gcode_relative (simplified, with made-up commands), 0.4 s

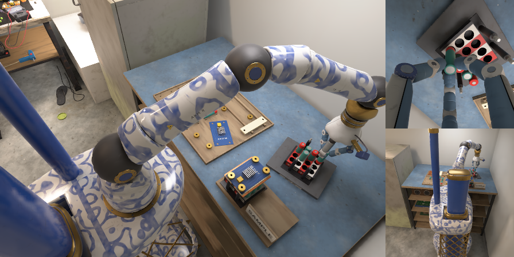R 610 -259 960, 0 -2 -100, -48 88 -2, 14, tips 0 -15 146, 14 7 146, -13 7 147. Base. Camera 16 -317 1597, 38 48 -79, 79 -61 2

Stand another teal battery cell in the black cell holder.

G91 G1 X-0.8 Y0.2 Z-15.5 A1.0 B-0.4 C0.0 S0.0
M100 (middle) 1.0 0.2 -1.3
